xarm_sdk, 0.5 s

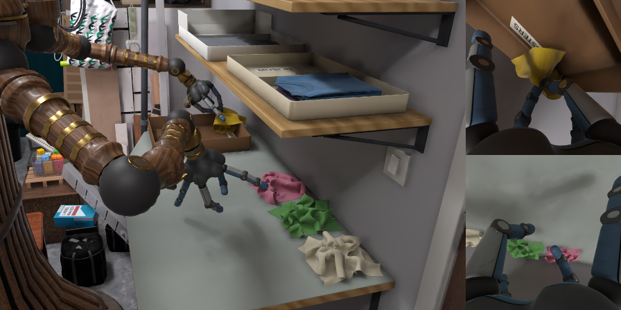R 612 -149 892, 43 7 -90, 36 90 25, 54, tips 0 -37 179, 145 0 158, 0 37 179, -146 0 157. L 748 637 910, 67 2 -74, -74 -2 -67, 0, tips 0 8 179, 128 0 172, 3 -11 180, -121 0 176. Camera 379 -1275 1552, 21 89 -41, 98 -22 3
right.set_servo_cartesian([611.8, -149.1, 892.4, 164.7, 21.2, 152.2])
right.set_gripper_position(237)
right.move_thumb(0.0, -37.2, 178.5)
right.move_index(145.1, -0.2, 158.5)
right.move_middle(-0.3, 36.7, 178.8)
right.move_ring(-145.6, 0.0, 157.2)
left.set_servo_cartesian([747.6, 637.4, 910.0, -138.1, -0.1, -88.2])
left.set_gripper_position(0)
left.move_thumb(0.0, 7.7, 179.4)
left.move_index(127.9, 0.1, 171.8)
left.move_middle(2.9, -11.3, 179.8)
left.move_ring(-120.5, 0.0, 175.6)

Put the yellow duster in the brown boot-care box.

right.set_servo_cartesian([611.7, -148.9, 892.5, 164.6, 21.1, 152.2])
right.move_thumb(0.0, -37.1, 178.5)
right.move_index(146.3, -0.2, 157.6)
right.move_middle(-0.3, 36.6, 178.8)
right.move_ring(-145.6, 0.0, 157.1)
left.set_servo_cartesian([704.9, 637.6, 895.8, -146.6, -0.4, -88.0])
left.move_thumb(0.0, -22.2, 157.5)
left.move_index(127.7, 0.1, 171.9)
left.move_middle(0.0, 31.8, 144.3)
left.move_ring(-120.4, 0.0, 175.7)
